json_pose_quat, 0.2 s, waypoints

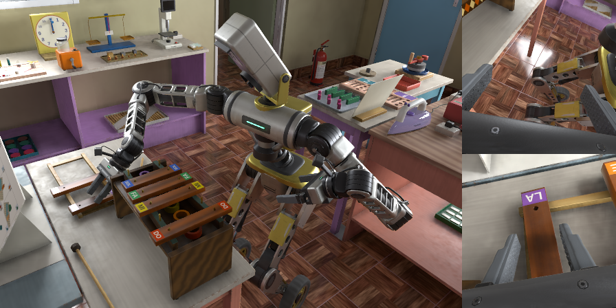R 550 -329 805, 73 -13 -67, -17 -99 0, 50. L 245 239 959, -1 -85 -52, -100 -1 3, 110. Base. Camera 1016 625 1599, -66 -53 -53, -64 77 4
{"right": {"position": [0.550, -0.329, 0.805], "rotation": [0.034, 0.909, -0.079, 0.407], "gripper": 0.050}, "left": {"position": [0.245, 0.239, 0.959], "rotation": [0.354, 0.625, -0.610, 0.335], "gripper": 0.110}, "base": [0.000, 0.000, 0.000]}

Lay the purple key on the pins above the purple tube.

{"right": {"position": [0.550, -0.329, 0.789], "rotation": [0.037, 0.911, -0.078, 0.403]}, "left": {"position": [0.245, 0.239, 0.958]}, "base": [0.000, 0.000, -0.001]}
